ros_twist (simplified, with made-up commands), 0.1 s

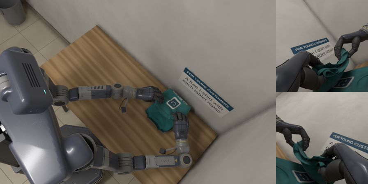R 586 -283 923, 47 67 -57, 33 46 82, 3, tips 17 42 122, 22 60 126, 5 60 125, -13 55 122, -28 55 109. L 575 -169 924, 60 -59 -54, -39 38 -84, 3, tips 16 -41 122, 21 -59 125, 4 -58 125, -13 -53 121, -27 -55 109. Base. Camera 96 -394 2163, 31 25 -92, 79 -61 10

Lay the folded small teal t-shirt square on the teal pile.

right_twist: {linear: {x: -0.032, y: -0.001, z: -0.036}, angular: {x: 0.02, y: 0.01, z: 0.08}}
right_gripper: {position: 0.000}
right_thumb: {thumb_x: 0.000, thumb_y: 0.000, thumb_z: 0.000}
right_index: {index_x: 0.000, index_y: 0.000, index_z: 0.000}
right_middle: {middle_x: 0.000, middle_y: 0.000, middle_z: 0.000}
right_ring: {ring_x: 0.000, ring_y: 0.000, ring_z: 0.000}
right_little: {little_x: 0.000, little_y: 0.000, little_z: 0.000}
left_twist: {linear: {x: -0.030, y: 0.002, z: -0.025}, angular: {x: -0.03, y: -0.01, z: -0.07}}
left_gripper: {position: 0.000}
left_thumb: {thumb_x: 0.000, thumb_y: 0.000, thumb_z: 0.000}
left_index: {index_x: 0.000, index_y: 0.000, index_z: 0.000}
left_middle: {middle_x: 0.000, middle_y: 0.000, middle_z: 0.000}
left_ring: {ring_x: 0.000, ring_y: 0.000, ring_z: 0.000}
left_little: {little_x: 0.000, little_y: 0.000, little_z: 0.000}
cmd_vel: {linear: {x: 0.000, y: 0.000}, angular: {z: 0.00}}
